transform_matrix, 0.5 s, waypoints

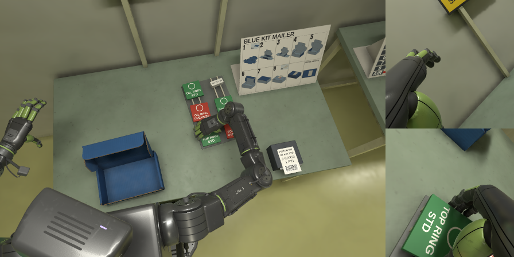R 393 -374 831, 0 0 -100, -10 99 0, 93, tips 15 -13 123, 21 96 126, 4 95 125, -12 96 122, -28 106 101. L 463 239 1122, 51 -30 -80, -70 40 -59, 96, tips 15 36 106, 21 -130 107, 4 -131 108, -12 -131 104, -30 -124 84. Base. Camera 51 -232 1945, 33 -6 -94, -20 -98 0
right matrix: -0.995 -0.101 -0.001 0.393 -0.101 0.995 -0.003 -0.374 0.001 -0.003 -1.000 0.831; gripper: 0.093; thumb: 0.015 -0.013 0.123; index: 0.021 0.096 0.126; middle: 0.004 0.095 0.125; ring: -0.012 0.096 0.122; little: -0.028 0.106 0.101
left matrix: -0.500 -0.700 0.510 0.463 -0.866 0.397 -0.305 0.239 0.011 -0.594 -0.804 1.122; gripper: 0.096; thumb: 0.015 0.036 0.106; index: 0.021 -0.130 0.107; middle: 0.004 -0.131 0.108; ring: -0.012 -0.131 0.104; little: -0.030 -0.124 0.084
base: 0.000 0.000 0.000

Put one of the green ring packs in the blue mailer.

right gripper: 0.087; index: 0.021 0.088 0.125; middle: 0.004 0.092 0.125; ring: -0.012 0.087 0.122; little: -0.028 0.107 0.101
left thumb: 0.015 0.037 0.105; middle: 0.004 -0.130 0.108; little: -0.031 -0.126 0.083
